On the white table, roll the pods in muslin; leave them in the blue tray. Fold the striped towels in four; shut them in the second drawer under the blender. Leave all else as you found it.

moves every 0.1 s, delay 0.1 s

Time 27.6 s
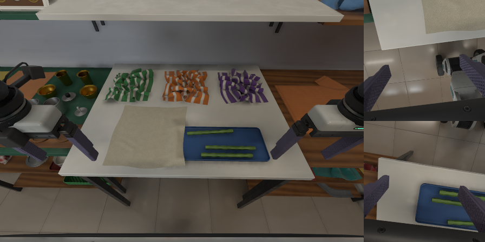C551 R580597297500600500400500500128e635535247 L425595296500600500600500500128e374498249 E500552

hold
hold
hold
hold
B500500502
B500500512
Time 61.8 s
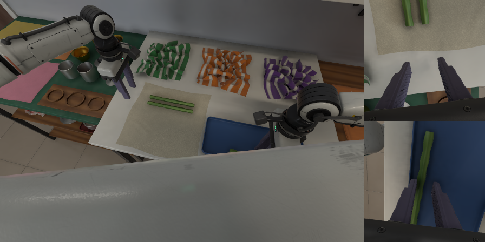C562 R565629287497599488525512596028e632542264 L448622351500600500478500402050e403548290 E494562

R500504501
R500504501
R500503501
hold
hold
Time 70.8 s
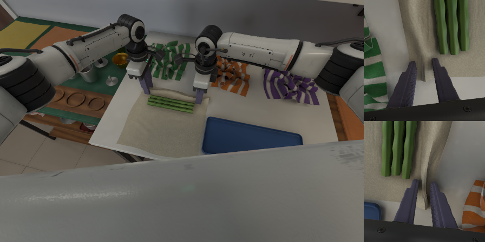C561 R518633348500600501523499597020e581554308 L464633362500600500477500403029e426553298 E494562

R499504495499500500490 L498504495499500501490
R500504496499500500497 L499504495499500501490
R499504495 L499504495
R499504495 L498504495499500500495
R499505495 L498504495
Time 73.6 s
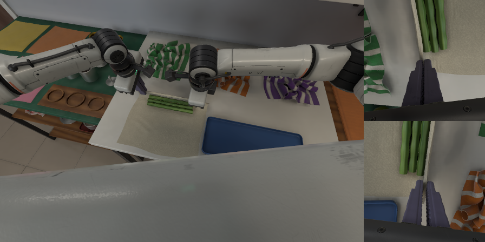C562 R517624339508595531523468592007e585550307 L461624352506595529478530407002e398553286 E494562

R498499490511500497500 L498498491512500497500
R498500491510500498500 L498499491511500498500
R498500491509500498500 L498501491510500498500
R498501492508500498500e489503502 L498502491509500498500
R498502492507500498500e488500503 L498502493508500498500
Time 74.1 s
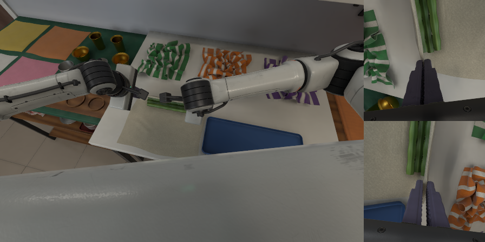C562 R515623334512586550521448583007e581553308 L460623346511586550480551416002e388556276 E494562

R499502493507500498500e489498504 L498502493507500499500
R499502494506500498500e489498504 L499502494506500499500
R499502495505500499500e490498503 L499502495505500499500
R499501496504500499500e491496503 L499502495504500499500
R499501498
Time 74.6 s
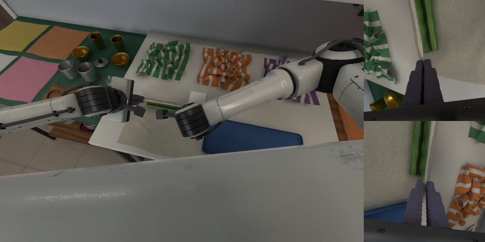C562 R515624330514578561519437576007e575552310 L459624343513578561481562424002e384559269 E494562

hold
hold
hold
R500501498503500500500 L499501499504500499500
R500502496507500499500e488500502 L499502497507500499500
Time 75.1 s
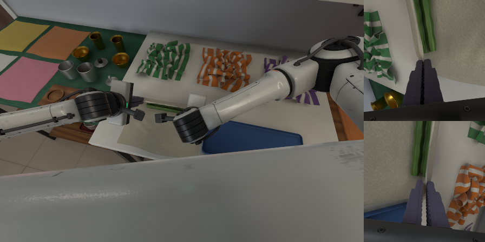C562 R514625330515576563519435574007e573552310 L459624342514577563482564426002e383560268 E494562

R499502496508500498500e483499503 L499502495508501499500
R499502497508500498500e483500502 L499501496508501498500
R500502496508500499500 L499502497508500498500
R499502496508499499500e483503500 L500502496508500498500
R499502496507500498500e481501501 L499502496508500498500
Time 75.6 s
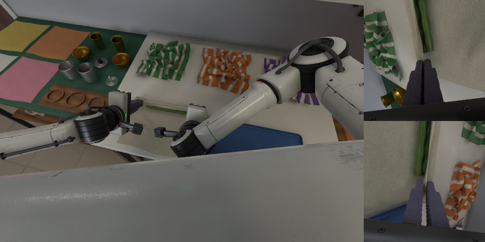C562 R514626327516566574517424563007e565553311 L459626340516566574484575436002e381564261 E494562

R499501497507500498500e482502500 L498501496508500498500
L499501498505500499500e499502495
R500500499501500500500
hold
hold
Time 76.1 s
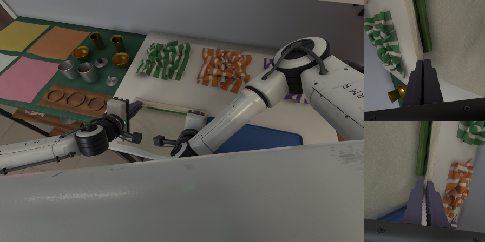C562 R514626326517559579515419557007e558554311 L458626339518558579485581444002e379566257 E494562

hold
R500501500500500500509e497497501 L500500499500500500514
Re494495501 L501500499499499500500
hold
R500499500500500500510 L500500500500500500503
R499499497499500500500e496496501 L499499497499500500500
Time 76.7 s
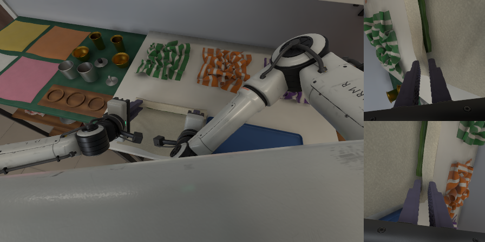C562 R514626326517559579515419557016e557553311 L458626338517559579486581443016e380567257 E494562

R498498493498500500500e494495501 L498498493498500501500
R498497491498500500500e494495501 L498497491498500501500
R498497491498500501500e493493501 L499497491498500500500
R498497492498500501503e492492501 L498497492498500500500
R499497492498500500500e493493501 L498497492498500501503
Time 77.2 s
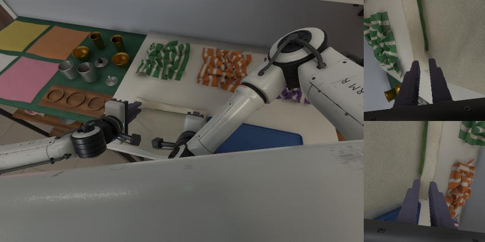C562 R513625323517561577515421559017e554550312 L458625335517561577485579440017e378565256 E494562

R498497492498500500500e493493501 L498497492498500501500
R498498492498501501500e494493501 L499497492498500500500
R499499495498501500500 L499499495
R500499499499500500500
hold
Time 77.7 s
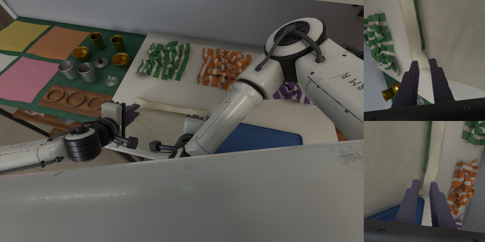C562 R512624319517564575516423562020e551546312 L457624331516564575485577438020e377563255 E494562

R500500500
hold
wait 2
R499502493494500501500e501491502
R498503487488500502504e505483504
R497503485486500503500e510486503
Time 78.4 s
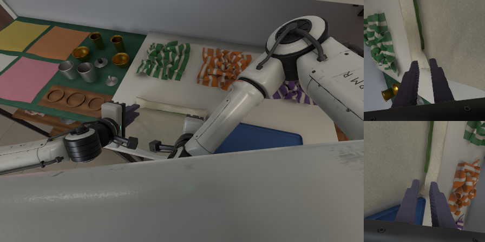C562 R512624318516567572517426565020e551545312 L457624331516564575485577438020e377563255 E494562

R497503485487500503500
R499501491492500502500
R500500497
hold
hold
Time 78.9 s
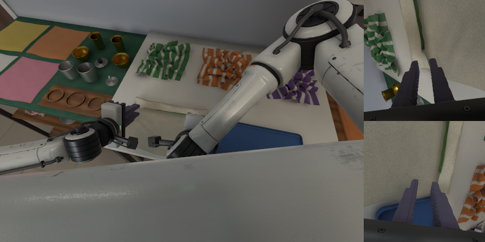C562 R511625312513579559519439577024e556540313 L457624331516564575485577438020e377563255 E494562

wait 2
R498501493493500501500 L498501494494500502503
R497502486487500503503 L497503488488500503500
R497502484486500503500 L496503486485500503500
R497502484486500503505 L496503485485500503500
R497502484485500503500 L496502485486500503500
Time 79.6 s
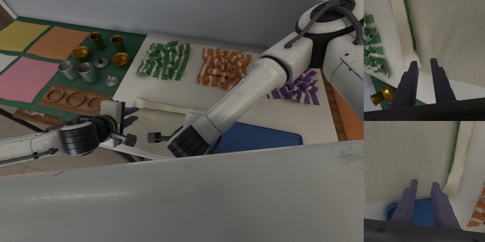C562 R510626307510588547521452585027e561540314 L455625327514575565482566427023e377560258 E494562

R497501484485500503500 L497502485486500503504
R497501484486500503500 L497502485485500504500
R497501483486500503503 L496502485485500504500
R497501483486500503500 L496502484486500503500
R497502484487500503500 L496502484486500503503
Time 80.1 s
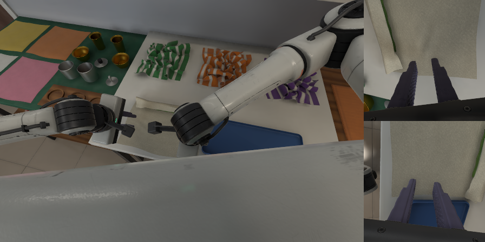C562 R508627298505598521523479595032e571540313 L453626318509591541479542412027e378556264 E494562

R498505488490500503500 L496502485486500503500
R498508492493500502500 L496501485486500503500
R498510493495500501500 L496501484486500503500
R499509494497500501500 L496501485486500503500
R500507495497500501500 L498504488490500502500
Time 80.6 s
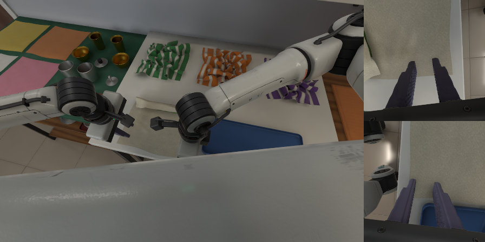C562 R507630291501600503523497597032e575543312 L451627309503599516477516404030e380553269 E494562

R499506497 L498508492494500502500
R499503498499500500500 L498510493495500501500
L499509494496500501500
L499508496497500501500
L499506497498500500500
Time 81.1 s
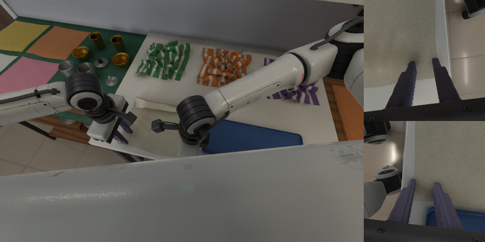C562 R506632290500600500523500597032e576545311 L450631304500600502476502403030e383555271 E494562

L500503498499500500500
hold
L500500500
hold
R500500501
R501501502 L500503500
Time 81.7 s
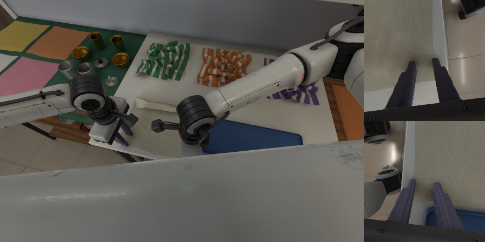C562 R506632290500600500523500597032e575545311 L450632303500600500476500403030e383555271 E494562

R501502503 L500505500
R500504502 L500504500
R500505501 L500504500
hold
R500502501500500500490 L500503500500500500490
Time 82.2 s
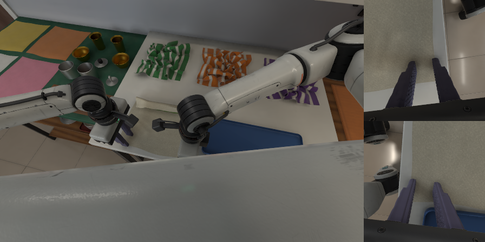C561 R506633291500600500523500597032e576545311 L450633304500600500476500403030e383556271 E494562

R501502502500500500490 L500503501500500500490
R501502503500500500490 L500503503500500500490
R501502504 L501502504
R501502505500500500490 L501502504500500500490
R502501505500500500490 L501502504500500500490
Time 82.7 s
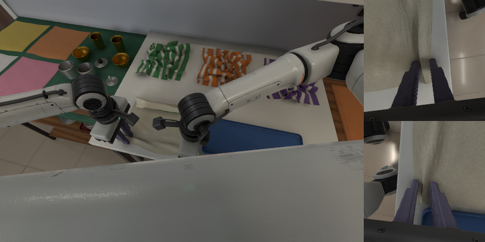C562 R507633292500600500523500597022e576545311 L450633305500600500476500403017e384556271 E494562

R502502505500500500490 L501502504500500500491
R501502504 L500502504500500500495
R501502504500500499493 L500502504
R501502503500500499494 L500503503
hold
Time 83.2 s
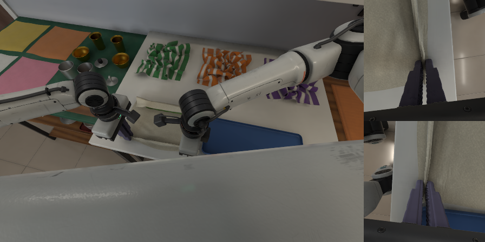C561 R507633294500600500523500597006e577545311 L451633307500600500476500403007e384556272 E494562

hold
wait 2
R501497503 L500496502
R501491504501501500500 L500490504
R501486504501501501490 L501486505
R501485504500500500500 L502485504
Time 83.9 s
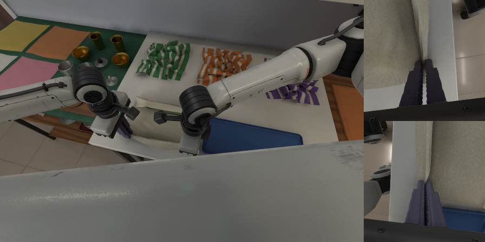C562 R507630295500600500524500597003e578543311 L451630308500600500476500403007e385555273 E494562

R501485505 L501485505
R501484506 L501484507
R502483507 L502483507
R502482508 L502482508
R502482509 L502482509
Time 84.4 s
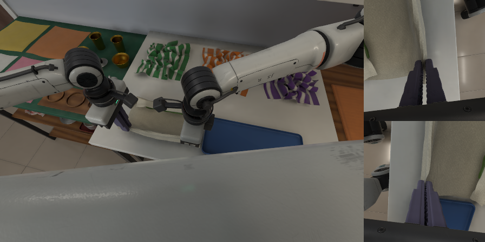C562 R508621299500600500524500597002e580538311 L452621311500600500476500403007e385552275 E494562

R502481510 L502481511
R503481512 L502481512
R503482515 L504482514
R504483517 L504483517
R505484520 L504484520
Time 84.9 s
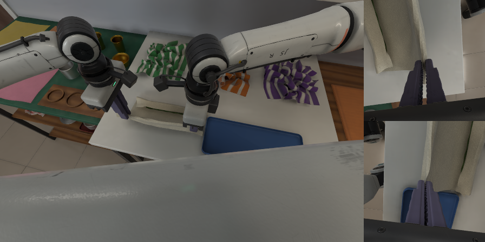C562 R510611305500600500524500597002e584532311 L453611318500600500476500403007e388547280 E494562

R505486522502500500500 L505486522502500500500
R505487523503500499500 L505488523504500499500
R505489524505500499500 L505490524505500499500
R505492525506500499500 L505492526505500499500
R506496527506500499500 L506495527505500499500
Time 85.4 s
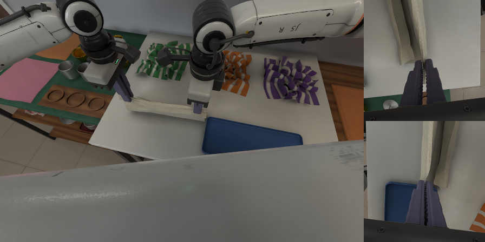C562 R513603318501600505523494597002e587528310 L456603331501600505476505403007e393544285 E494562

R506499527505500499500e502494499 L506498527506500499500
R506501527505500498500 L506501526506500499500e506497505
R506503527506500498500 L505504526506500499500
R506507525506500499500 L505507526506500498500
R506509524506500499500 L506510525506500498500
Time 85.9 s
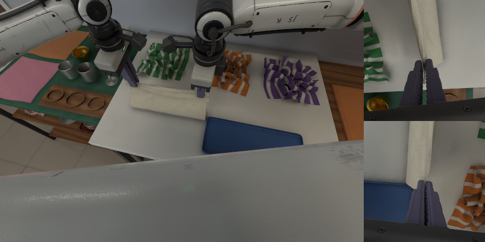C562 R516604333504599516523484596002e587525309 L459603346503599515477516404007e398543288 E494562

R505512523506500499500 L505512523506500499500
R504514521505500499500 L504514521505500500500
R504516519 L504516518502500500500
R504518516500500500500 L503517516
R503519513498500501500 L503519513498500500500
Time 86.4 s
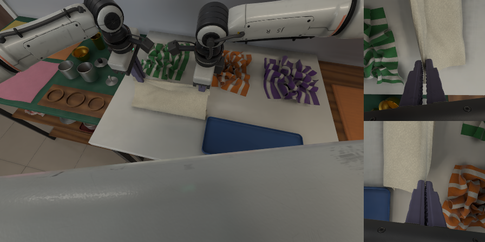C562 R519611345505597522523477595002e586529310 L462611357504598522477522405007e403546291 E494562

R502519510497500501500 L502520510497500501500
R502519508497500501500 L502519508497500501500
R501519506497500501500 L501519506498500500500
R501519504 L501519504499500500500
R500518503 L500518503
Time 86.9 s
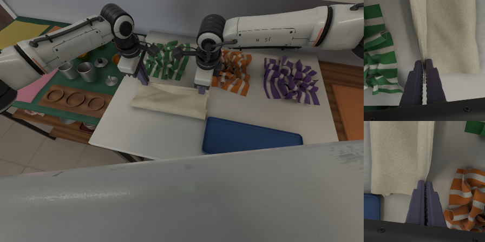C562 R520622350504599517523483596002e584535310 L463622362504599517477517404007e411551294 E494562

R500516500499500500500 L500516501499500501500
R499514498497500501500 L500514498497500501500
R499513496495500501500 L499512496495500501500
R499510495494500502500 L498510494494500501500
R499505496 L499506496
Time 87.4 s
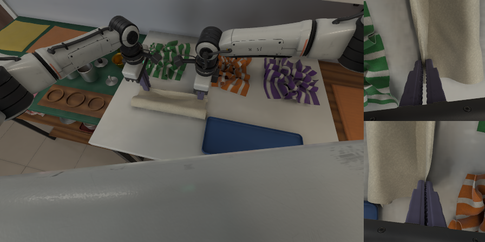C562 R519630349502599511523489597002e582540310 L462630361502599511476511403007e416554294 E494562

hold
hold
hold
R501500503500500499518 L500500502500499500513
R501501504501500499500 L501500504501499500500
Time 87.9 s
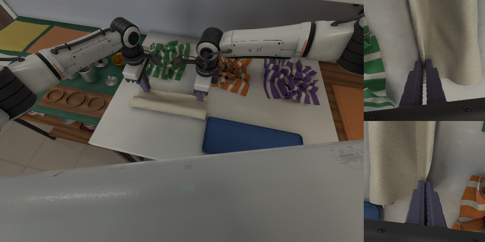C562 R519631348501600509524491597002e582541310 L462631361502600509476509403007e417554295 E494562

R501501503501500499500
L500500502
R501500504 L501500504
R501500508 L502500507
R502500509 L503500509
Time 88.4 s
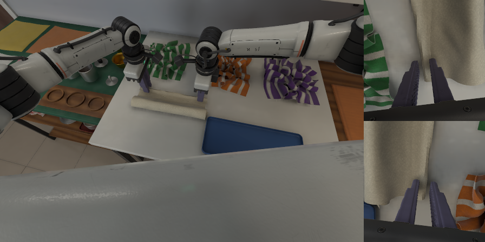C562 R520631351503599510523490597020e582541310 L463631363502600510477510403020e419554295 E494562

R502500509 L502500509
R501500509 L502500509
R502500509 L501500509
R502500509 L502500509
R502499508500500500503 L502499508501500500503
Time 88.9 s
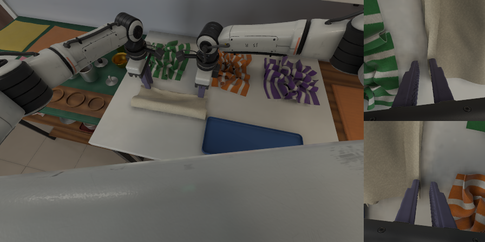C562 R521631356503599510524490597020e580541311 L464631368502600509477510403020e425554297 E494562

R501495504502500500500 L501495505502500499500
R500490500504500499505 L500490501504500499505
R500487499505500499500 L499487499505500499500e481494498
R499487497504500499510 L500487496504500499515
R492487490 L503487487
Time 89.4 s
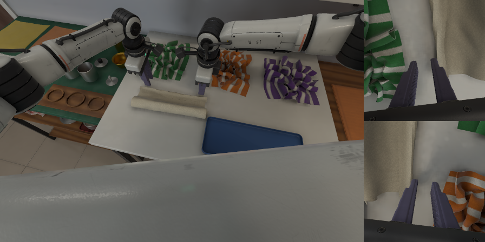C562 R521627357504599515523484596034e581539311 L464627369503599515477516404034e422552297 E494562

R485487482499500500510 L506487477499500500510
R481487478497500500500e494491502 L507488473497500501500
R482489477497500500507e491492503 L507489472496500501508
R483494476495500501500e493496502 L506493470495500501500
R482498474493500502506 L505498469493500501506
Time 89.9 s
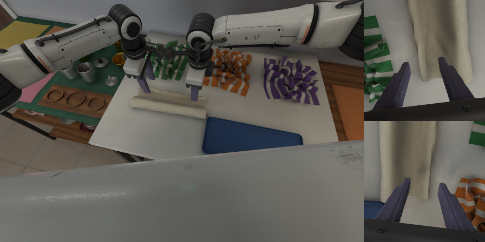C562 R513620346504599513523487596052e579535312 L468620356502599513477513404053e413550295 E494562

R483500475493500502500 L504500470492500501500
R486501477493500501504 L504500473493500501503
R488500481494500501500 L503501478494500501500
R491500485496500501500 L502501483496500501500
R495500492 L502500491
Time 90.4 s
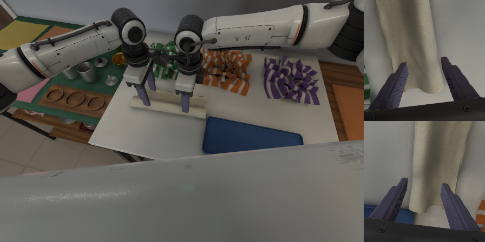C562 R505620334501600501524499597062e575536313 L470620341500600501477501403062e411551293 E494562

L501500497499500500500
R500500500 L500500500
hold
hold
hold
R500506500 L500506500
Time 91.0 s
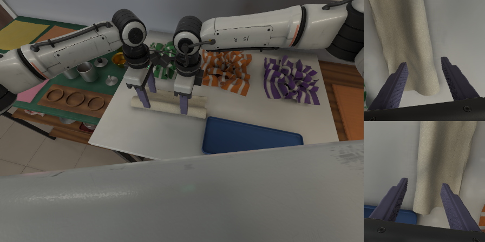C562 R504620333501600500524500597062e574536313 L470620340500600500477500403062e411551293 E494562

R500513500 L500512500500501500500e502502500
R500515500 L500514500e502502500
R500513500 L500513500
R500512499500500501500 L500513499
R500511499 L500512499
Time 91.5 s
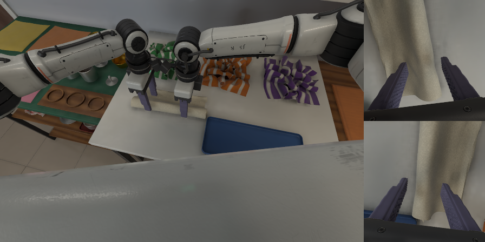C562 R504627332500600500523500597062e574540312 L470626340500600500476500403062e411554293 E494562

R501510500 L500510500
R500509500 L500509501
R499508500 L500507500
R500506500 L500506499
hold
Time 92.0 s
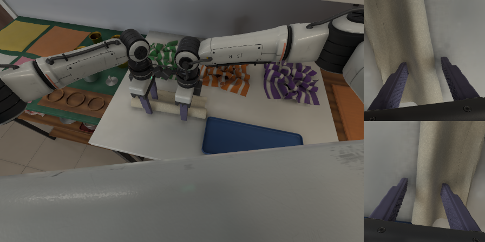C562 R504632332500600500523500597062e573542312 L470631340500600500476500403062e412556292 E494562

hold
hold
hold
R500500500500500500497 L500500501500500500497
R499500500
hold
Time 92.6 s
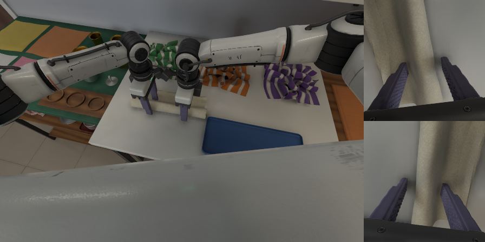C562 R504632332500600500523500597062e573543312 L470632340500600500476500403062e412556292 E494562

R500500500500500500497
L500500500500500500497
R500500500500500500497
L500500500500500500497
R500500500500500500497
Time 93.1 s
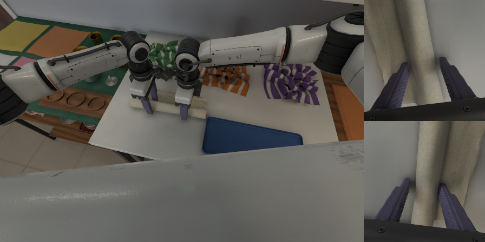C562 R504632332500600500523500597053e573543312 L470632340500600500476500403054e412556292 E494562

L500500500500500500497
R500500500500500500497
L500500500500500500497
R500500500500500500497
L500500500500500500497
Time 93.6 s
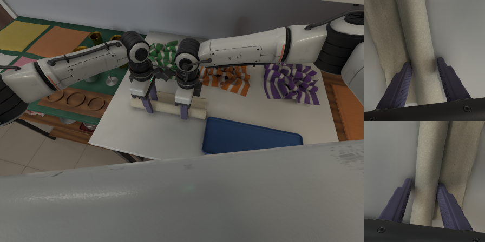C562 R504632332500600500524500597044e573543312 L470632340500600500476500403048e412556292 E494562

R500500500500500500497
L500500500500500500497
R500500500500500500497
L500500500500500500497
hold
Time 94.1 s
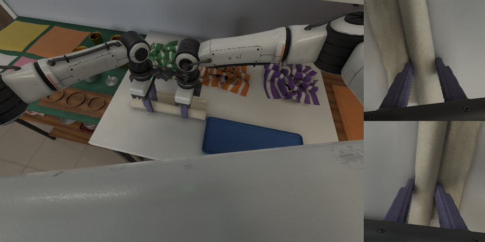C562 R504632332500600500524500597038e573543312 L470632340500600500476500403039e412556292 E494562

hold
R500500500500500500497 L499500500500500500497
hold
R500500500500500500497 L500500500500500500497
hold
